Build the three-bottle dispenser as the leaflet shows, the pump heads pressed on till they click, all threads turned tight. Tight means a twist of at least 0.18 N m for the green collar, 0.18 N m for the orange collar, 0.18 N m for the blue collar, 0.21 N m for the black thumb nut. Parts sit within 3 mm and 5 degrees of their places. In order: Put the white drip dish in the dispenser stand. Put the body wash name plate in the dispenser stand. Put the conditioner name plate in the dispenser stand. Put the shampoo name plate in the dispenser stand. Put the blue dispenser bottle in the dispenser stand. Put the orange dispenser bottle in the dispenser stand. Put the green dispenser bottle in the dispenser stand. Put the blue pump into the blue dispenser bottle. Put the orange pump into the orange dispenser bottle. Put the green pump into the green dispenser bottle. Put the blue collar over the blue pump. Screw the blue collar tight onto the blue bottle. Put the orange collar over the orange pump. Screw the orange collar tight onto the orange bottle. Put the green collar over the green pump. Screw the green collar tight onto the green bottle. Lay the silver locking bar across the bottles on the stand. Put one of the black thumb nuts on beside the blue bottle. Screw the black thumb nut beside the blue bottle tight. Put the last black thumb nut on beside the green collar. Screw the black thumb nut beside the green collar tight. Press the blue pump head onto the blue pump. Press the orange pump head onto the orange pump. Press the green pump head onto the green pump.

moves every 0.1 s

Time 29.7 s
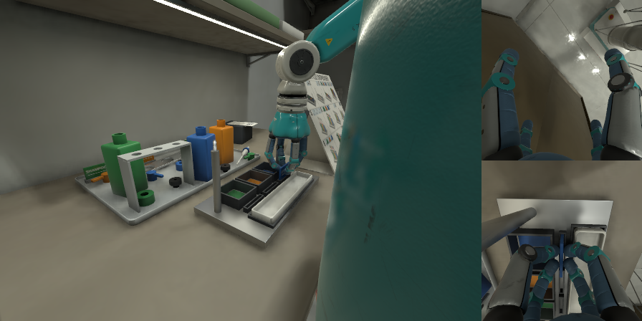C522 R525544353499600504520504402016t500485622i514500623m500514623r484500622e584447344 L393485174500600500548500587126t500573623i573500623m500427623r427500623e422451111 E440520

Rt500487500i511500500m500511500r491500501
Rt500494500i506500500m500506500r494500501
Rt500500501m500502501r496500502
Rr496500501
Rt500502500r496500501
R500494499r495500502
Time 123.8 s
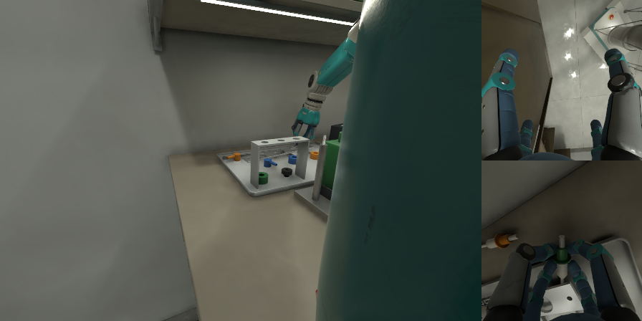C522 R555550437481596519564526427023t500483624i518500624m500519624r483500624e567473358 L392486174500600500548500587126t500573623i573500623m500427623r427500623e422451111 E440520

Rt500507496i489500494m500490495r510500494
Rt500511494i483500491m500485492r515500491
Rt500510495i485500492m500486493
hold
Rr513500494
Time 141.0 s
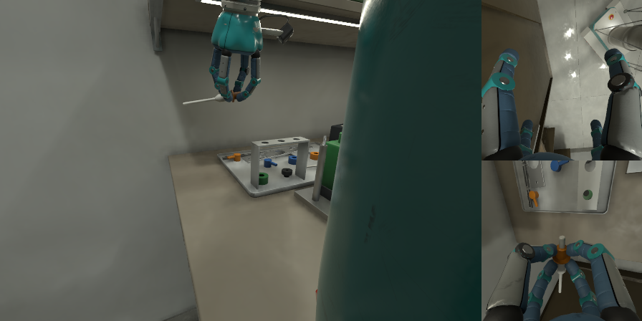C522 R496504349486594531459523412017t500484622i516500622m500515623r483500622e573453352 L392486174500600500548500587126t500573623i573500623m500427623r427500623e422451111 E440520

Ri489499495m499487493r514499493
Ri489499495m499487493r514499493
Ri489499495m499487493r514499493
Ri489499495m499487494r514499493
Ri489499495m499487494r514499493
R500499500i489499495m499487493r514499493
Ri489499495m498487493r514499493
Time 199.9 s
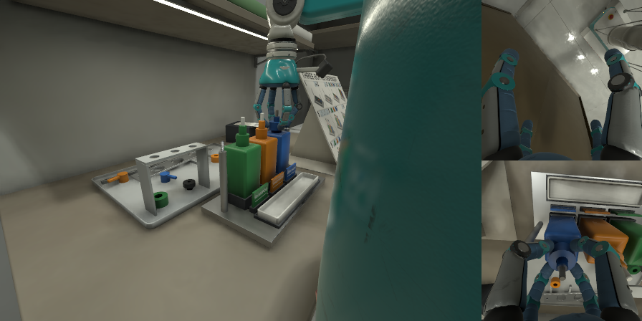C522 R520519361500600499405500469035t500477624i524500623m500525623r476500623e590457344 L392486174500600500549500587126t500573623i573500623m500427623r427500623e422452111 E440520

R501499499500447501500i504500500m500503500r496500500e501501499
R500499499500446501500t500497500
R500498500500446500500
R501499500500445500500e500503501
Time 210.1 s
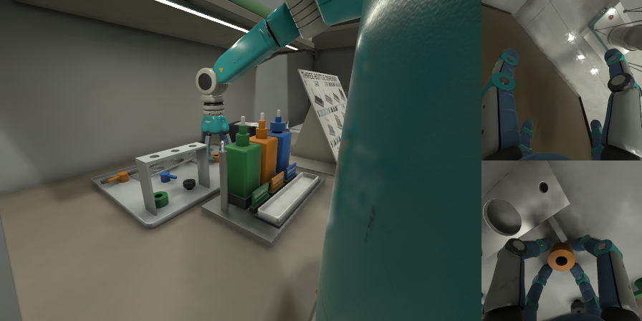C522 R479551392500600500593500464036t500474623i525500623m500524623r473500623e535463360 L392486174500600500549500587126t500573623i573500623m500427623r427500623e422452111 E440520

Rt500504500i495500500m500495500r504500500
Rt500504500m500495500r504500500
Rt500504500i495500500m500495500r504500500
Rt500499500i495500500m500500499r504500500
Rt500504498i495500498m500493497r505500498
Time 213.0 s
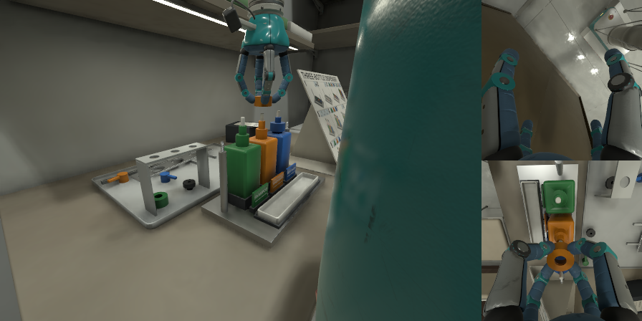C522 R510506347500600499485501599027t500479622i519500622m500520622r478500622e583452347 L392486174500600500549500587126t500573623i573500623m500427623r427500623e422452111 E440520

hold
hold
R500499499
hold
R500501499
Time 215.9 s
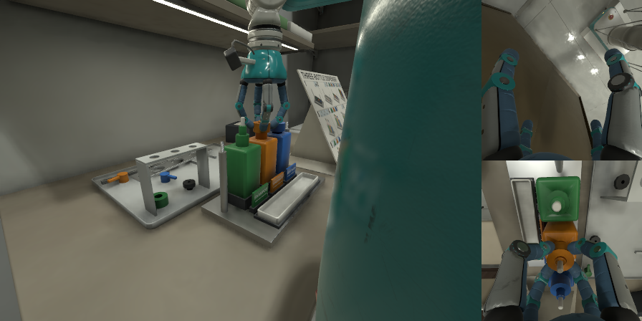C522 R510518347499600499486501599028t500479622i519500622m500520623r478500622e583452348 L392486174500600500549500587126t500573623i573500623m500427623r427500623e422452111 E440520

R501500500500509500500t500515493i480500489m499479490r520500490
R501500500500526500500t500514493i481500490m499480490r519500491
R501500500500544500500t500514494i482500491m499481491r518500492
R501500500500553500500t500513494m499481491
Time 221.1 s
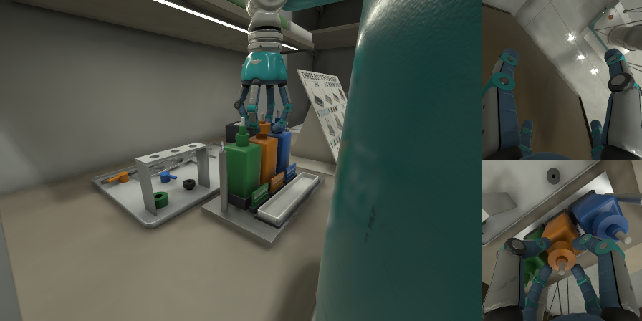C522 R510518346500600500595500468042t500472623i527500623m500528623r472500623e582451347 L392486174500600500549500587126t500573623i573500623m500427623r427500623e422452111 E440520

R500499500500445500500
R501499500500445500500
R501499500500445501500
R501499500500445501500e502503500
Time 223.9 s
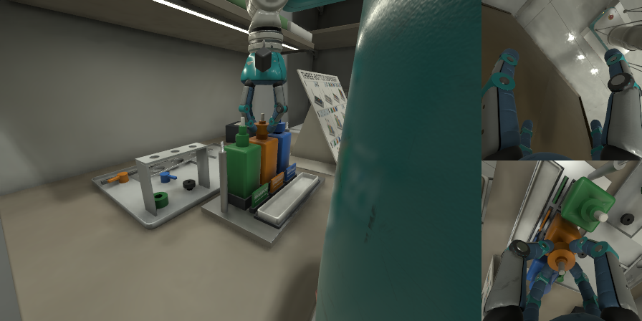C522 R510518346500600499446501584030t500478623i522500623m500522623r478500623e582451347 L392486174500600500549500587126t500573623i573500623m500427623r427500623e422452111 E440520

R500499500500556500500t500514494i482500491m500480491r518500491
R501499500501556500500m500482492
R501499499501556500500
R501499499500555500500
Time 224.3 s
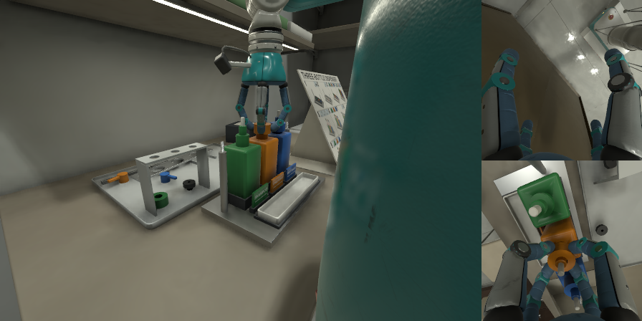C522 R510519346500600500525500597028t500479623i521500622m500520622r479500622e582451347 L392486174500600500549500587126t500573623i573500623m500427623r427500623e422452111 E440520

R500499500500555500500
R500499500500556500500
R500499499500556500500
R501499499500556500500
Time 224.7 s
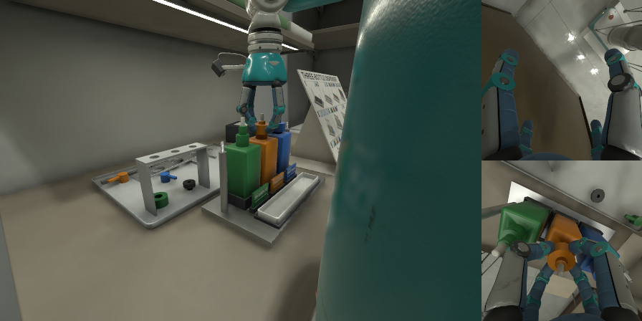C522 R510519346500600500589500546028t500479623i521500622m500520622r479500622e582451347 L392486174500600500549500587126t500573623i573500623m500427623r427500623e422452111 E440520

R501499499500555500500
R500499500500556500500
R500499500500556500500
R500499500500556500500
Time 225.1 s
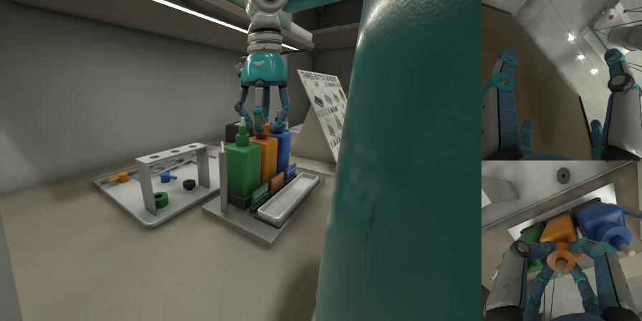C522 R510519346500600499594500466028t500479623i521500622m500520622r479500622e582450347 L392486174500600500549500587126t500573623i573500623m500427623r427500623e422452111 E440520

R501499499500556500500
R501499499500555500500
R500499500500556500500e500504502
R500499500500556500500
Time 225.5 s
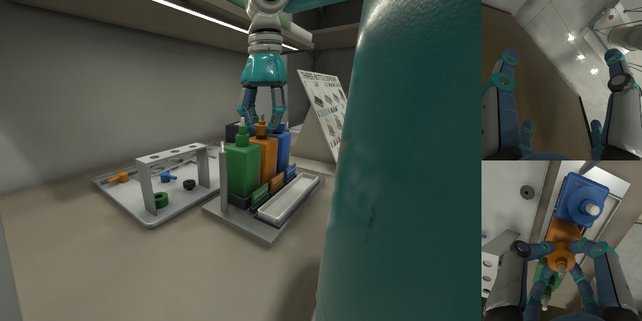C522 R510519346500600499541499409028t500479623i521500622m500520622r479500622e582451347 L392486174500600500549500587126t500573623i573500623m500427623r427500623e422452111 E440520

R500499500500558500500
R501499500500557500500
R500499500500556500500
R500499500500556500500
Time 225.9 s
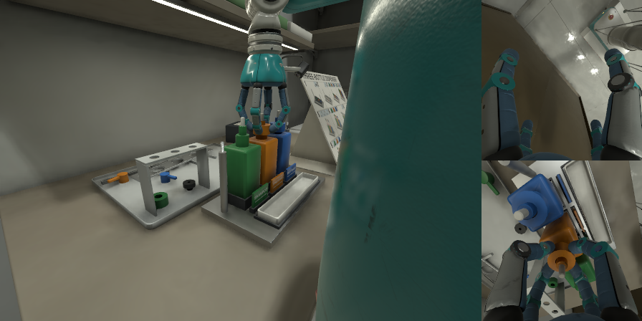C522 R510519347500600499457499410028t500479623i521500622m500520622r479500622e582451347 L392486174500600500549500587126t500573623i573500623m500427623r427500623e422452111 E440520

R500499500500555500500
R500499500500555500500
R501499499500552500500
R501499500500533500500
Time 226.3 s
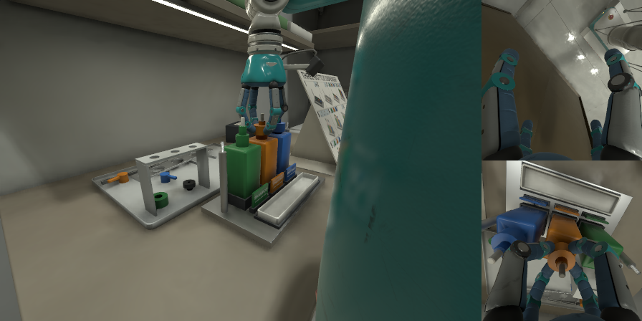C522 R510519346500600499407500464028t500479623i521500622m500520622r479500622e582451347 L392486174500600500549500587126t500573623i573500623m500427623r427500623e422452111 E440520

R500499500500512500500
hold
hold
R501498500500499500500t500509496i488500495m500486494r512500495
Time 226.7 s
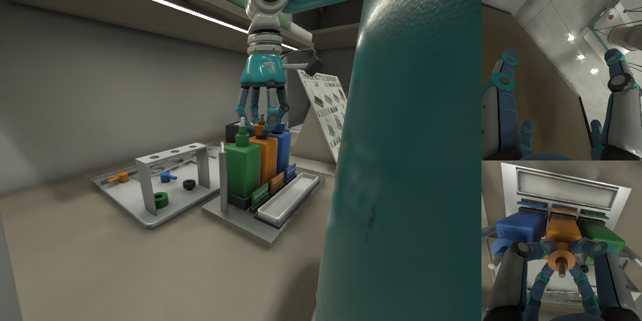C522 R510519347500600499405500468028t500479623i521500622m500520622r479500622e582451347 L392486174500600500549500587126t500573623i573500623m500427623r427500623e422452111 E440520

R501498500500497500500t500503499i496500499m500495499r504500499
R500499500500494500500t500499500i501500500m500501500r499500500
R500499499500488500500t500498500i502500500m500502500r498500500
R500499499500471500500t500497500i503500500m500503500r497500500
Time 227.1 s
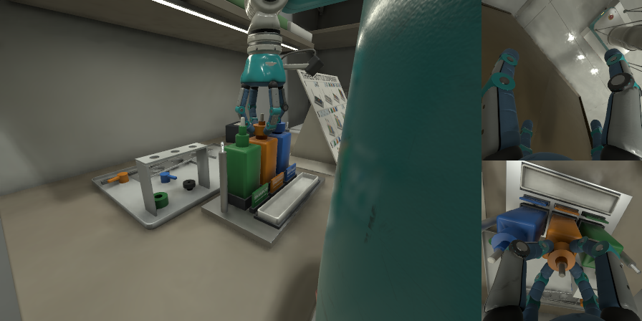C522 R510519346500600499411500454032t500477623i523500623m500522623r477500623e582451347 L392486174500600500549500587126t500573623i573500623m500427623r427500623e422452111 E440520

R501498500500455500500t500497500i503500500m500503500r497500500
R501498500500447500500m500503500
R500498500500445500500i502500500
R500499499500444500500t500499500i502500500m500502500r498500500
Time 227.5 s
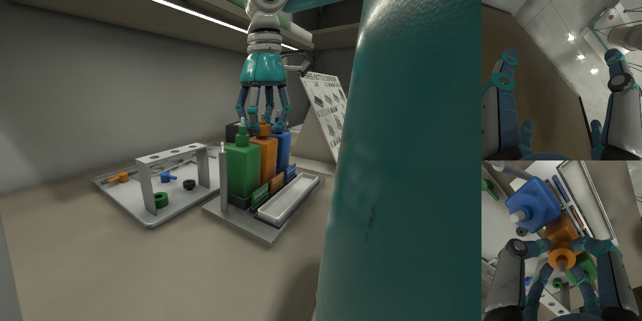C522 R510519347500600499470500405038t500474623i525500623m500525623r474500623e582451347 L392486174500600500549500587126t500573623i573500623m500427623r427500623e422452111 E440520

R500499499500444501500t500499500i502500500m500502500
R501498499500445501500t500498500
R501498500500445500500r499500500
R501499500500445500500t500499500i501500500m500501500
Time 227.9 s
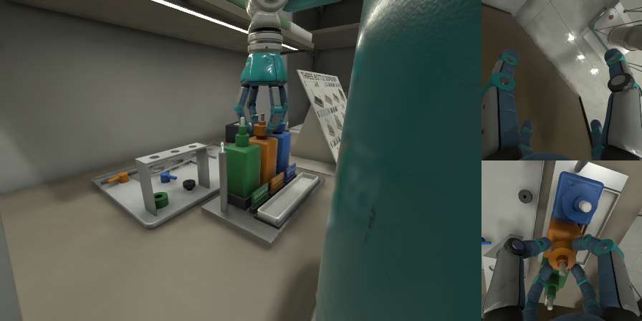C522 R510519346500600499550499413041t500472623i527500623m500527623r473500623e582450347 L392486174500600500549500587126t500573623i573500623m500427623r427500623e422452111 E440520

R500499499500445500500
R501499499500445500500
R501499499500445500500
R501499500500445500500e501504501
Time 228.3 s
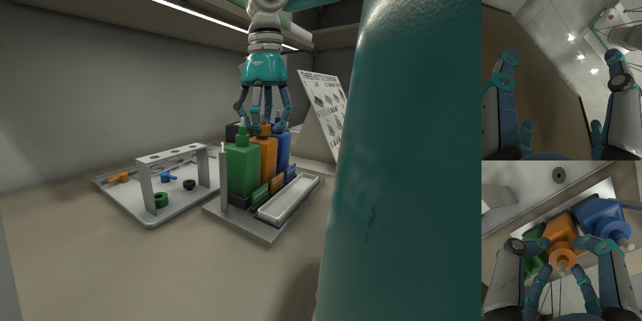C522 R510519346500600499597500477042t500472623i528500623m500527623r473500623e582450347 L392486174500600500549500587126t500573623i573500623m500427623r427500623e422452111 E440520

R501499500500445500500
R500498500500444500500
R501499500500445500500
R500499500500445500500
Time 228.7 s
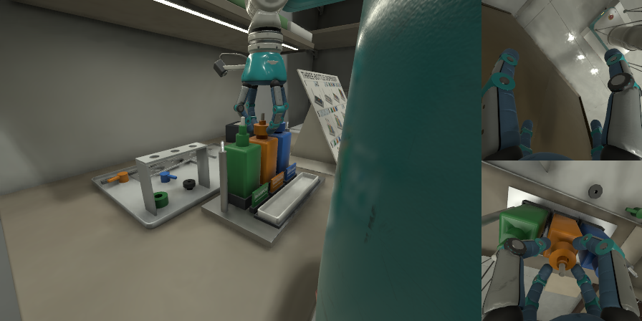C522 R510519346500600499583500556042t500472623i528500623m500527623r473500623e582451347 L392486174500600500549500587126t500573623i573500623m500427623r427500623e422452111 E440520

R501499500500445500500
R501499500500445500500
R500499500500445501500
R500499500500445500500
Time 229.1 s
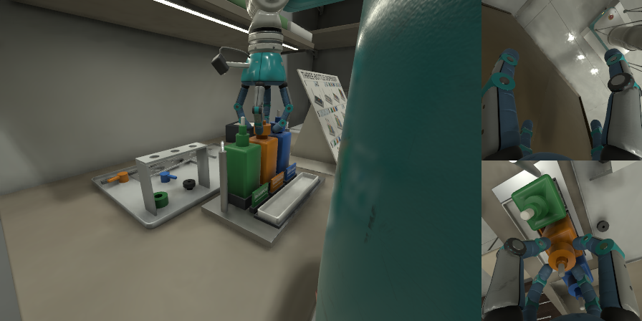C522 R510519346499600500516500599042t500472623i528500623m500527623r473500623e582451347 L392486174500600500549500587126t500573623i573500623m500427623r427500623e422452111 E440520

R501499500500445500500
R500498500500444500500
R500498500500444500500
R501499500500445500500
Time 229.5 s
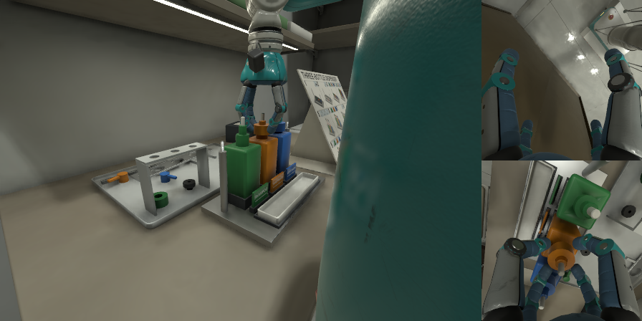C522 R510519347500600500438500578042t500472623i528500623m500527623r473500623e582451347 L392486174500600500549500587126t500573623i573500623m500427623r427500623e422452111 E440520

R501499500500445500500
R500499500500445500500
R500499500500448500500
R500499499500468500500
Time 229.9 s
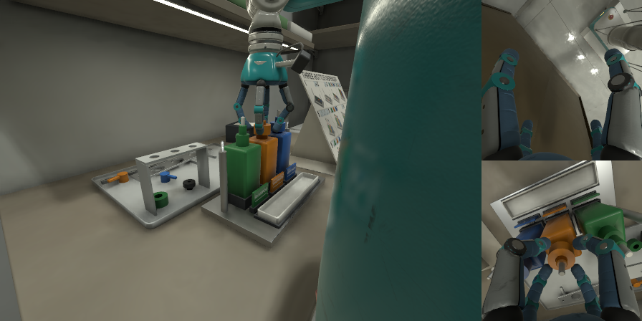C522 R510519347499600499401500514042t500472623i528500623m500527623r473500623e582451347 L392486174500600500549500587126t500573623i573500623m500427623r427500623e422452111 E440520

R500499499500488500500
hold
hold
R501499500500501500500t500504500i496500500m500496500r504500500
R501499500500502500500t500505500r505500500
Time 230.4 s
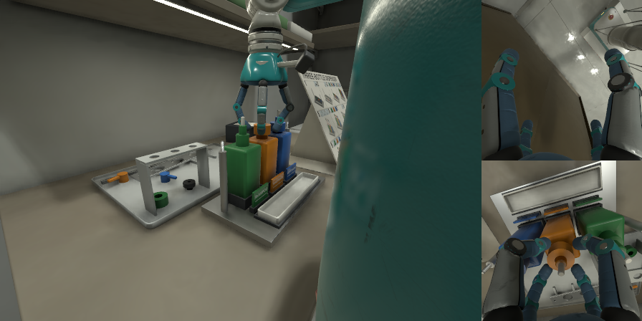C522 R510519346499600499401500510041t500473623i527500623m500527623r473500623e582451347 L392486174500600500549500587126t500573623i573500623m500427623r427500623e422452111 E440520

R501498500500504500500i495500500m500495500
R500498500500509500500t500505500i495500500m500495500r505500500
R500499500500526500500t500505500i495500500m500495500r505500500
R501499500500545500500t500503500i495500500m500495500r505500500
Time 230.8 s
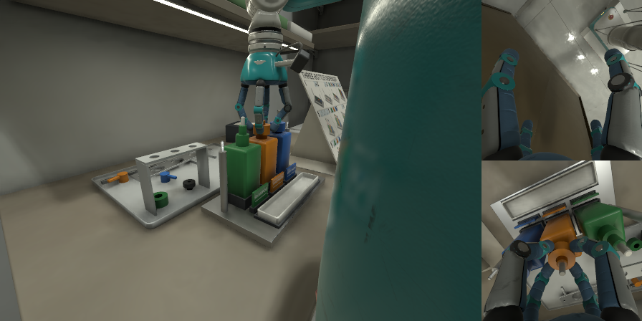C522 R510519347500600499404500529031t500478624i523500623m500522623r478500623e582450347 L392486174500600500549500587126t500573623i573500623m500427623r427500623e422452111 E440520

R501499499500554500500t500503498i495500498m500495498r505500498
R501500499500555500500t500508496i488500494m500488494r512500494
R500500499500555500500t500513494i482500491m500482491r518500491
R500499500500555500500i482500491r518500491
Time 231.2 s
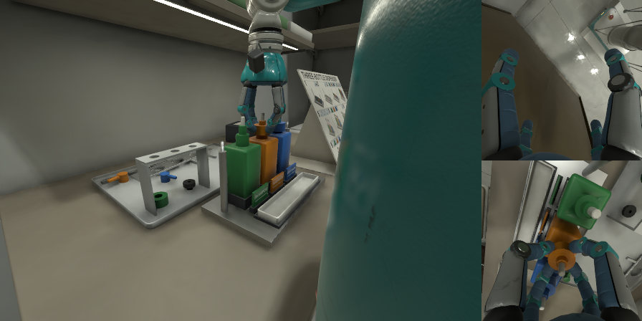C522 R510519346500600499455500590029t500479623i521500623m500521623r479500623e582450347 L392486174500600500549500587126t500573623i573500623m500427623r427500623e422452111 E440520

R501499500500556500500i483500492
R501499499500556500500
R500499499500555500500
R500499499500555500500
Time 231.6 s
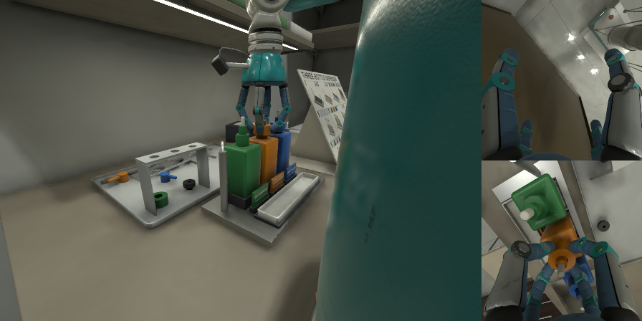C522 R510519346500600499536501593028t500479623i521500623m500521623r479500623e582450347 L392486174500600500549500587126t500573623i573500623m500427623r427500623e422452111 E440520

R500499500500556500500
R501499500500556500500
R500499500501556500500
R500499499501556500500
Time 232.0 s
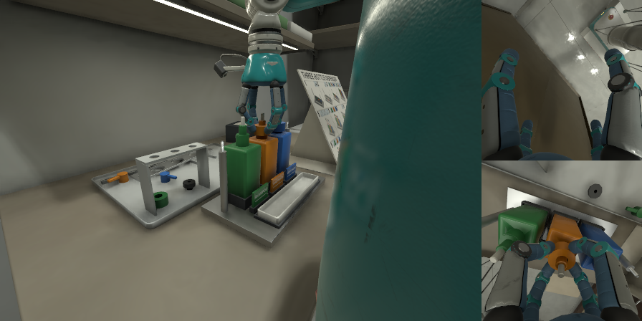C522 R510519346500600500593500536028t500479623i521500623m500521623r479500623e582450347 L392486174500600500549500587126t500573623i573500623m500427623r427500623e422452111 E440520

R500499499500555500500
R500499500500555500500
R500499500500555500500
R500499500500555500500
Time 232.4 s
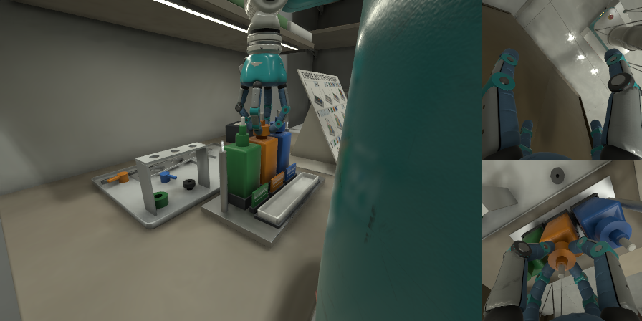C522 R510519346500600499590499456028t500479623i521500623m500521623r479500623e581450347 L392486174500600500549500587126t500573623i573500623m500427623r427500623e422452111 E440520

R501499500500556500500
R501499500501556500500
R500499500501556500500e501502501
R500499500500555501500
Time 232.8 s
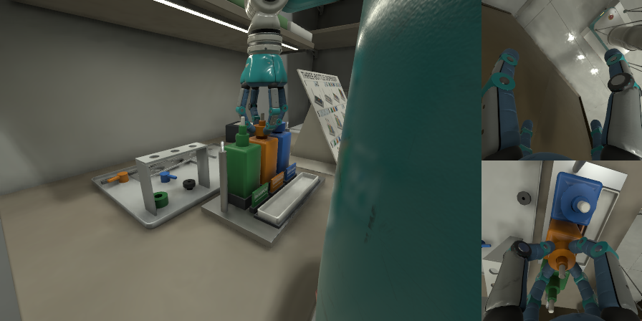C522 R510519347500600500528500404028t500479623i521500623m500521623r479500623e581450347 L392486174500600500549500587126t500573623i573500623m500427623r427500623e422452111 E440520

R500499500500556501500
R501499500500556500500
R500499499500556500500
R500499500500556500500
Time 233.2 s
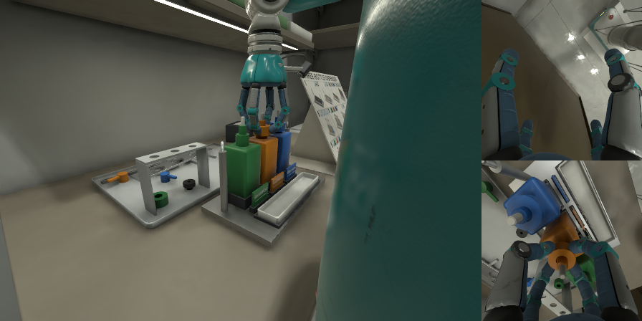C522 R510519347500600500449500414028t500479623i521500623m500521623r479500623e582450347 L392486174500600500549500587126t500573623i573500623m500427623r427500623e422452111 E440520

R500499500500556500500
R501499500500552500500
R501499500500533500500
hold
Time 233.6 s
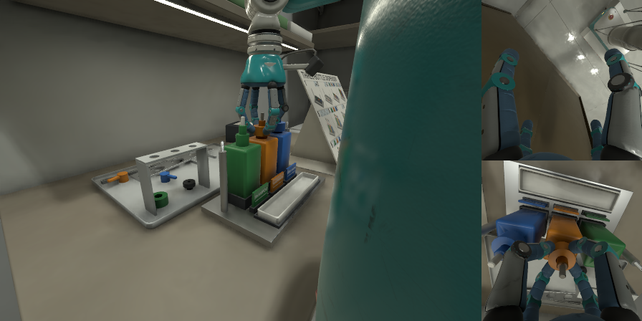C522 R510519347500600499406500467028t500479623i521500623m500521623r479500623e582450347 L392486174500600500549500587126t500573623i573500623m500427623r427500623e422452111 E440520

hold
hold
Rt500506497i491500496m500491496r509500496
R500499499500498500500t500499500i499500500m500499500r501500500
R500499499500494500500t500498500i501500500m500501500r499500500
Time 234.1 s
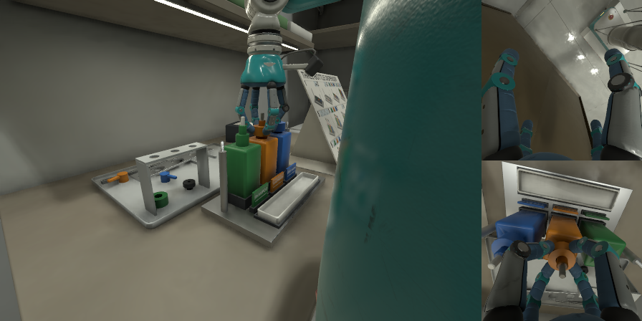C522 R510519347500600499406500466030t500478623i522500623m500522623r478500623e581450347 L392486174500600500549500587126t500573623i573500623m500427623r427500623e422452111 E440520

R500499500500487501500t500498500i503500500m500503500r497500500
R501499500500469500500t500497500i504500500m500504500r497500500
R501499500500452500500t500496500i505500500m500505500r495500500
R500499499500443500500i503500500
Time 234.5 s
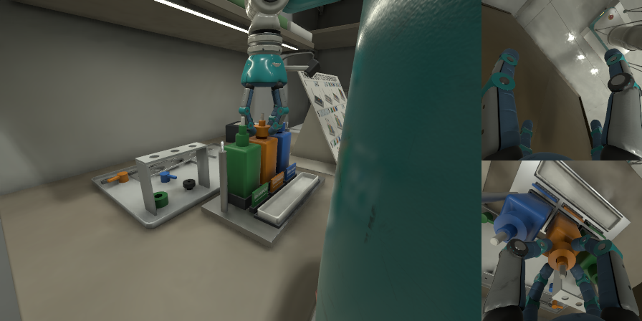C522 R510520347500600499436499423038t500474623i526500623m500526623r475500623e582450347 L392486174500600500549500587126t500573623i573500623m500427623r427500623e422452111 E440520

R500498500500441500500i502500500
R500498500500442500500
R500499499500441500500
R500499499500441500500
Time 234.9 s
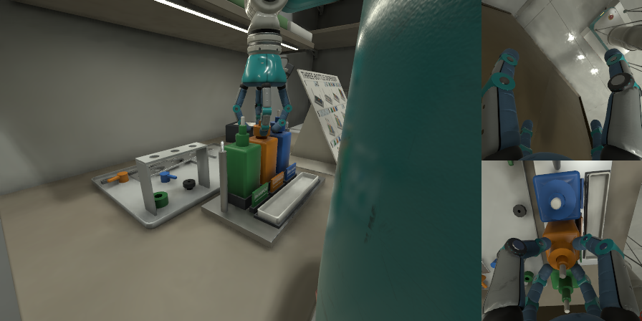C522 R510519346500600499519499402041t500473623i527500623m500527623r473500623e581450347 L392486174500600500549500587126t500573623i573500623m500427623r427500623e422452111 E440520

R501499499500441500500
R501499500500441500500
R501498500500441500500
R501498499500441500500
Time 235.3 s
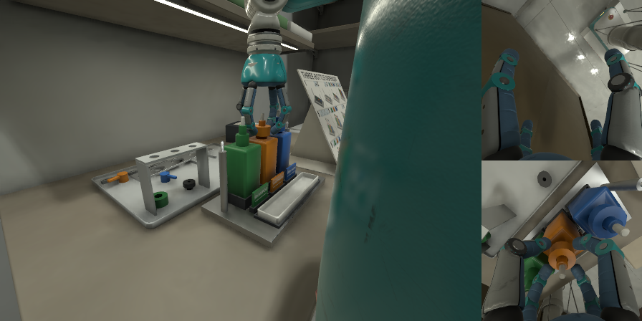C522 R510519346500600499588500452041t500473623i527500623m500527623r473500623e581449347 L392486174500600500549500587126t500573623i573500623m500427623r427500623e422452111 E440520

R501499499500441500500
R501499500500442500500
R501499500500441500500
R501499500500441500500
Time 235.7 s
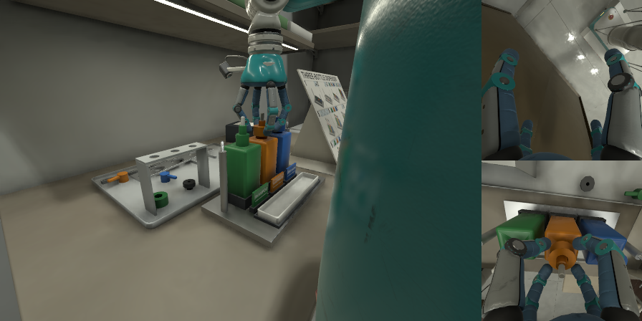C522 R511519346500600500593500537041t500473623i527500623m500527623r473500623e582449347 L392486174500600500549500587126t500573623i573500623m500427623r427500623e422452111 E440520

R500499500500441500500
R500499500500442500500
R501499500500441500500
R501499500500441500500
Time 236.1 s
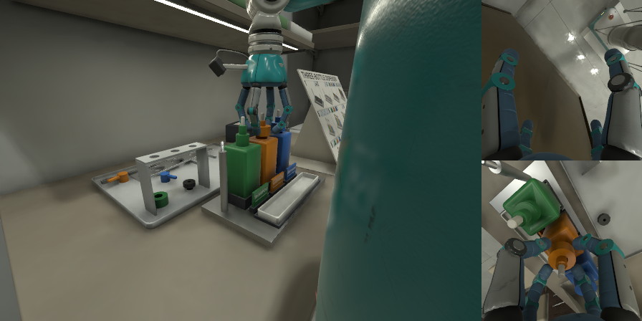C522 R511519346500600500531500595041t500473623i527500623m500527623r473500623e582449347 L392486174500600500549500587126t500573623i573500623m500427623r427500623e422452111 E440520

R501499500500441500500
R501499500500441499500
R500499500500446499500e500504502
R500499500500465500500
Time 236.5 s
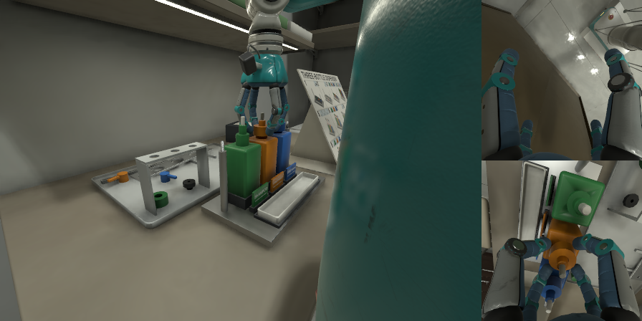C522 R510519347500600500453500588041t500473623i527500623m500527623r473500623e582449347 L392486174500600500549500587126t500573623i573500623m500427623r427500623e422451111 E440520

hold
hold
hold
R500498499500501500500t500504500i496500500m500496500r504500500
R500498499500502500500t500505500i495500500m500495500r505500500
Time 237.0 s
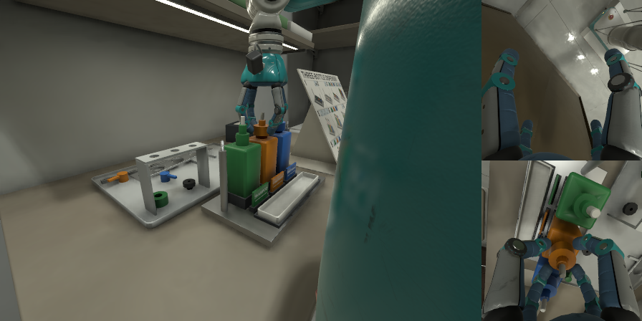C522 R511519346500600500449500586040t500473623i527500623m500527623r473500623e582449347 L392486174500600500549500587126t500573623i573500623m500427623r427500623e422452111 E440520

R500499500500504500500t500505500r505500500
R501499500500509500500t500505500i495500500m500495500r505500500
R501499500500526500500t500505500i495500500m500495500r505500500
R501499499500543500500t500500499i497500500m500499500r505500500
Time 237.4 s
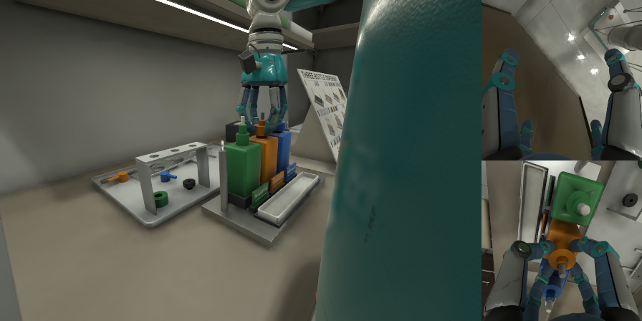C522 R511519346500600500467500594031t500479624i522500624m500523624r478500624e582449347 L392486174500600500549500587126t500573623i573500623m500427623r427500623e422452111 E440520

R500499499500552500500t500503498i495500498m500495498r505500498
R500500500500555500500t500508496i488500494m500488494r512500494
R500500500500554501500t500513495i482500491m500481491r518500491
R500499499500555501500t500513495i482500491r518500491
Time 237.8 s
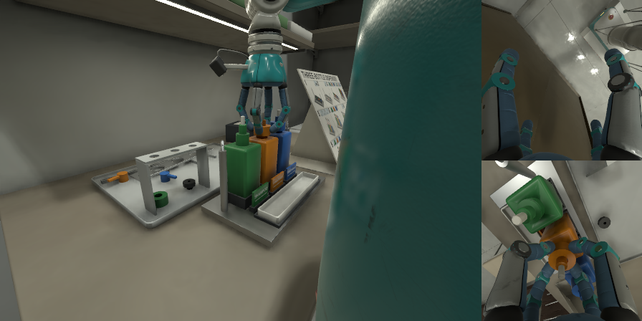C522 R510519346500600500544500590028t500480623i521500623m500521623r479500623e582449347 L392486174500600500549500587126t500573623i573500623m500427623r427500623e422452111 E440520

R500499499500555500500
R500499500500554500500
R500499500500555500500
R501499500501554500500
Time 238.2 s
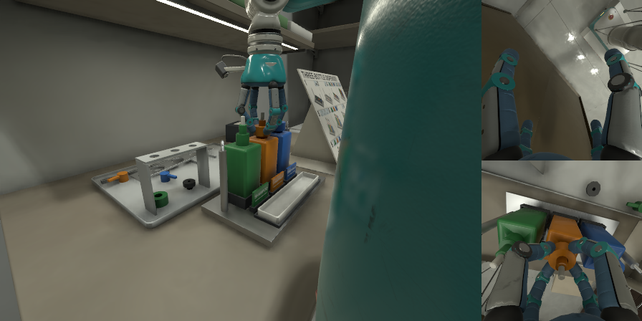C522 R510519346500600499596500529028t500480623i521500623m500521623r479500623e582449347 L392486174500600500549500587126t500573623i573500623m500427623r427500623e422452111 E440520

R501499500501554500500
R500499500500555500500
R500499499500554500500
R500499499500554500500
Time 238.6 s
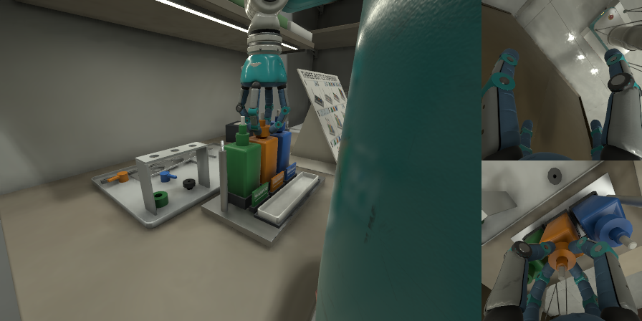C522 R510519346500600499587500451028t500480623i521500623m500521623r479500623e581449347 L392486174500600500549500587126t500573623i573500623m500427623r427500623e422452111 E440520

R501499500500554500500
R501499500500555500500
R500499500500555500500
R500499500500555500500
